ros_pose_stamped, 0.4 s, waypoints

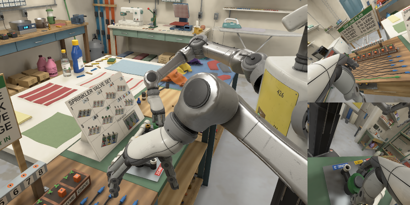R 491 -326 907, 1 1 -100, -20 98 0, 64, tips 12 10 134, 26 91 136, 7 90 135, -11 45 63. L 561 333 1179, 0 0 -100, -100 0 0, 104, tips 9 10 133, 25 -112 135, 7 -113 135, -11 -113 131. Base. Camera 560 716 1567, -4 -89 -46, -100 4 1
right_pose: {position: {x: 0.4912, y: -0.3255, z: 0.9070}, orientation: {x: -0.101, y: 0.995, z: 0.002, w: 0.004}}
right_gripper: {position: 0.0639}
right_thumb: {thumb_x: 0.0120, thumb_y: 0.0104, thumb_z: 0.1340}
right_index: {index_x: 0.0257, index_y: 0.0907, index_z: 0.1356}
right_middle: {middle_x: 0.0066, middle_y: 0.0904, middle_z: 0.1354}
right_ring: {ring_x: -0.0106, ring_y: 0.0453, ring_z: 0.0634}
left_pose: {position: {x: 0.5606, y: 0.3327, z: 1.1791}, orientation: {x: -0.707, y: 0.707, z: 0.001, w: 0.000}}
left_gripper: {position: 0.1037}
left_thumb: {thumb_x: 0.0088, thumb_y: 0.0099, thumb_z: 0.1331}
left_index: {index_x: 0.0249, index_y: -0.1125, index_z: 0.1348}
left_middle: {middle_x: 0.0065, middle_y: -0.1126, middle_z: 0.1353}
left_ring: {ring_x: -0.0113, ring_y: -0.1132, ring_z: 0.1313}
base: {forward: 0.0000, left: 0.0000, turn_left: 0.000}

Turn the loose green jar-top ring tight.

right_pose: {position: {x: 0.4907, y: -0.3241, z: 0.9079}, orientation: {x: -0.513, y: 0.858, z: 0.002, w: 0.002}}
right_gripper: {position: 0.0643}
right_thumb: {thumb_x: 0.0124, thumb_y: 0.0107, thumb_z: 0.1339}
right_index: {index_x: 0.0258, index_y: 0.0908, index_z: 0.1356}
right_middle: {middle_x: 0.0067, middle_y: 0.0916, middle_z: 0.1354}
right_ring: {ring_x: -0.0106, ring_y: 0.0441, ring_z: 0.0708}
left_pose: {position: {x: 0.5602, y: 0.3335, z: 1.1787}, orientation: {x: -0.707, y: 0.707, z: 0.001, w: 0.000}}
base: {forward: 0.0000, left: 0.0001, turn_left: 0.000}
